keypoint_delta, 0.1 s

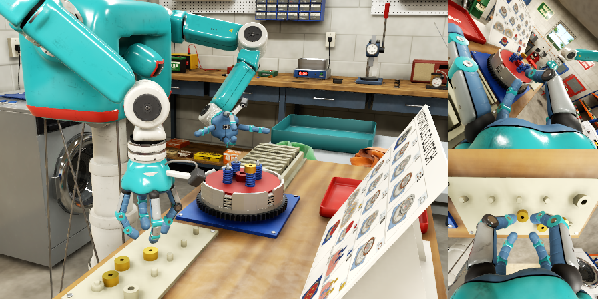R -121 331 652, -1 100 0, -91 -1 -41, 34, tips 0 -24 123, 24 0 123, 0 23 123, -24 0 123. L 28 263 1064, 27 -1 -96, 1 -100 1, 12, tips 0 13 123, 96 0 109, 0 -13 123, -93 0 111. Base. Camera 1242, 0 28 96, 100 -2 0

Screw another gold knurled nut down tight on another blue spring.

R500504500504499502496499498t500500500i500500500m500501500r500500499 L500500500500505500500496500t500500500i500500500m500500500r497500497 B500500500
